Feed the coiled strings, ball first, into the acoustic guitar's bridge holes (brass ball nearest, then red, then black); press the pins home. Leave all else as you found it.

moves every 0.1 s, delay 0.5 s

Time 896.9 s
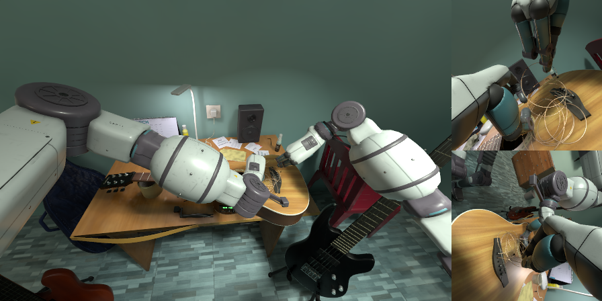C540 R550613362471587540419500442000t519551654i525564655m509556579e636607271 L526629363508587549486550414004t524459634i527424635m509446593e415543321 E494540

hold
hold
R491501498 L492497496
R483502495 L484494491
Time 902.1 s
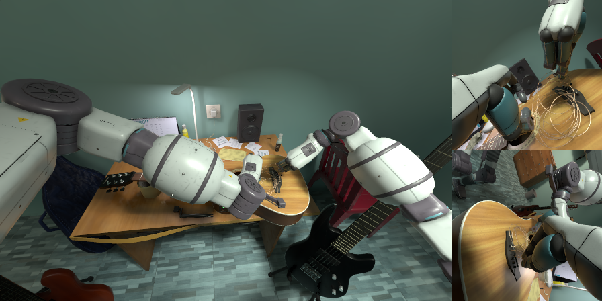C540 R554623365471587540419500442000t520551654i525564655m509556579e636609269 L523627361508587549486550414004t524459634i527424635m509446593e412541320 E494540

hold
hold
hold
hold
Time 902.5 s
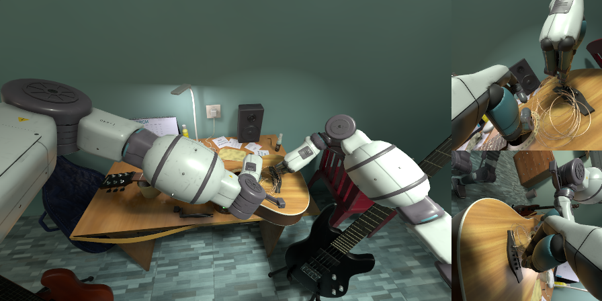C540 R552626365471587540419500441000t520551654i525564655m509556579e635611268 L523627361508587549486550414004t524459634i527424635m509446593e412541320 E494540

hold
hold
hold
hold
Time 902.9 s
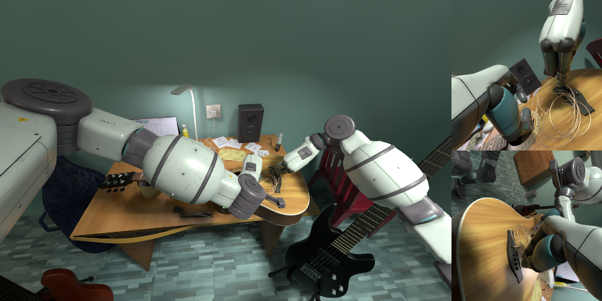C540 R552626365471587540419500442000t520551654i525564655m509556579e635611269 L523627361508587549486550414004t524459634i527424635m509446593e412541320 E494540

R500505500
R499508501
R499507501
hold
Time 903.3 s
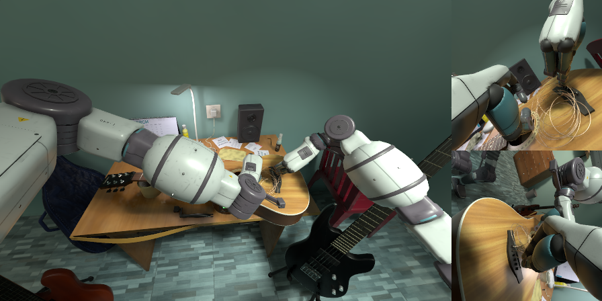C540 R552626365471587540419500442000t520551654i525564655m509556579e635611269 L523627361508587549486550414004t524459634i527424635m509446593e412541320 E494540

hold
hold
hold
hold
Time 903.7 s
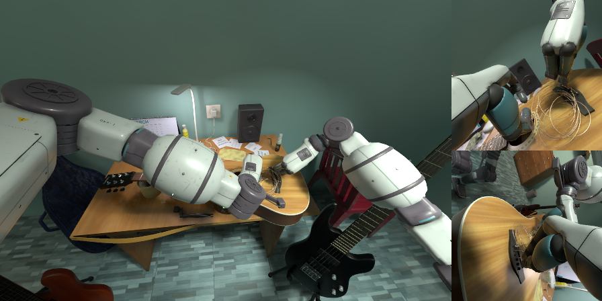C540 R551628365471587540419500442000t520551654i525564655m509556579e635612268 L523627361508587549486550414004t524459634i527424635m509446593e412541320 E494540

hold
hold
hold
hold
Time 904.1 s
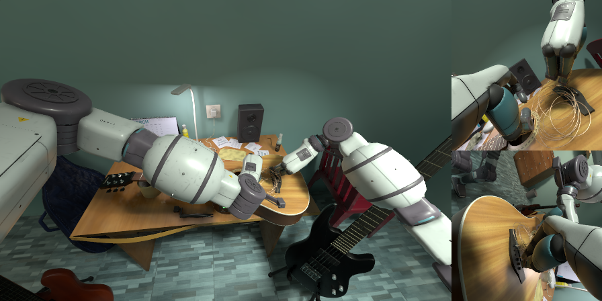C540 R551628365471587540419500442000t520551654i525564655m509556579e634612268 L523627361508587549486550414004t524459634i527424635m509446593e412541320 E494540

hold
R498500497
R496501494
R496501493
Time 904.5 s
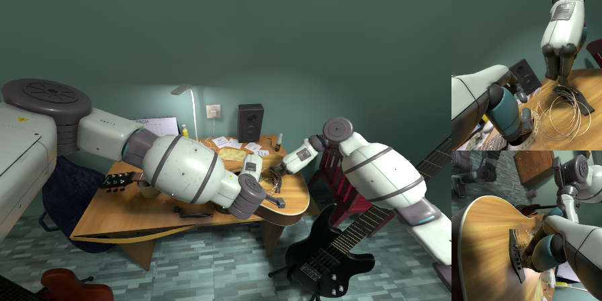C540 R551628365471587540419500442000t520551654i525564655m509556579e634612268 L523627361508587549486550414004t524459634i527424635m509446593e412541320 E494540

R497501494
R500503497
R502507498
R504507498
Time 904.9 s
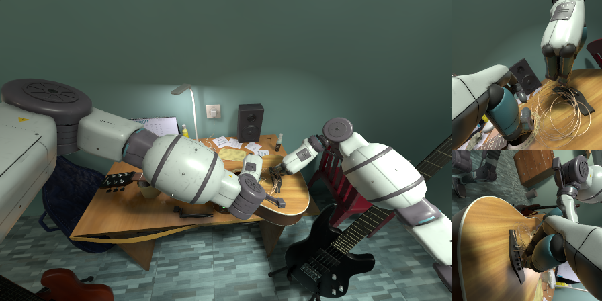C540 R551628364471587540419500442000t520551654i525564655m509556579e634612268 L523627361508587549486550414004t524459634i527424635m509446593e412541320 E494540

R505505497
R504504498
R502503499
Rt504515495i503485494
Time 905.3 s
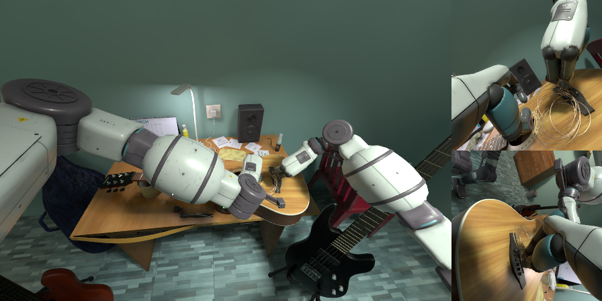C540 R550629362471587541419500442000t520551654i525564655m509556579e635612267 L523627361508587549486550414004t524459634i527424635m509446593e412541320 E494540

Rt503514496i502486495
Rt504512496i502488495
Rt503514496i501486495
Rt503509497i502490497
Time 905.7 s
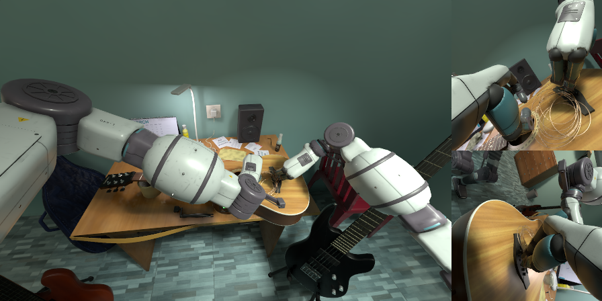C540 R552631362471587541419500442000t519551654i525564655m509556579e636612265 L523627361508587549486550414004t524459634i527424635m509446593e412541320 E494540

hold
Rm500499501
hold
hold
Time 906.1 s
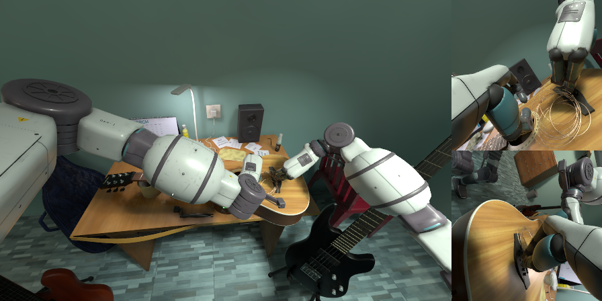C540 R552631361471587540419500442000t519551654i525565655m509556579e636612265 L523627361508587549486550414004t524459634i527424635m509446593e412541320 E494540

hold
hold
hold
hold
